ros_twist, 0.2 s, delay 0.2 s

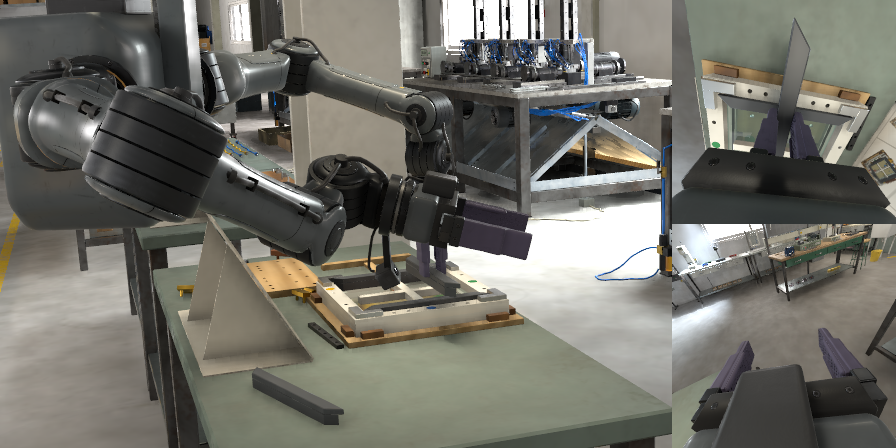R 536 -202 330, 97 0 -26, 0 -100 0, 94. L 398 486 117, 0 -1 -100, -92 -40 1, 21. Base. Camera 508 -1308 575, -15 97 -20, 99 14 -6

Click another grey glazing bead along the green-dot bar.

right_twist: {linear: {x: 0.000, y: 0.000, z: 0.000}, angular: {x: 0.00, y: 0.00, z: 0.00}}
right_gripper: {position: 0.094}
left_twist: {linear: {x: 0.086, y: 0.225, z: -0.017}, angular: {x: 0.01, y: 0.00, z: -0.02}}
left_gripper: {position: 0.000}
cmd_vel: {linear: {x: 0.000, y: 0.000}, angular: {z: 0.00}}
